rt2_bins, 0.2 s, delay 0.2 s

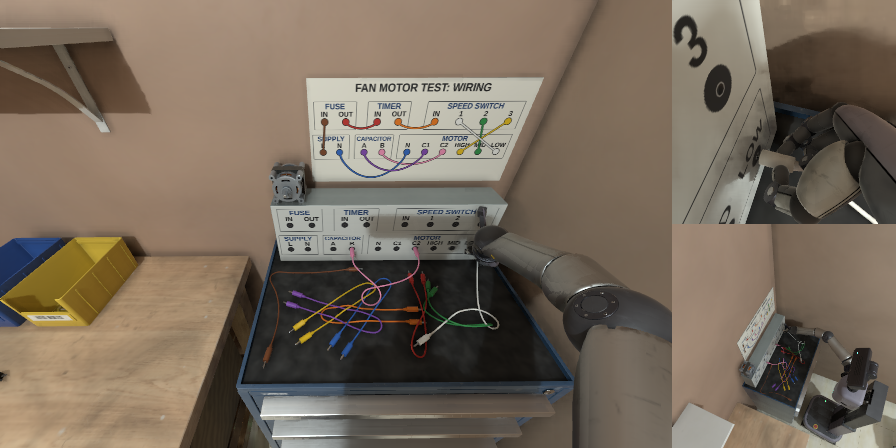R 709 -336 1004, 65 28 -71, -1 -92 -38, 1, tips 10 30 90, 15 48 92, 6 38 53, -8 37 47. Base. Head 6 38. Camera 133 5 1531, 79 8 -61, 10 -100 0

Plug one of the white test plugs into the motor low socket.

0 128 128 128 101 125 128 255 128 128 128 128 128 128 128 128 128 128 128 128 128 128 128 128 128
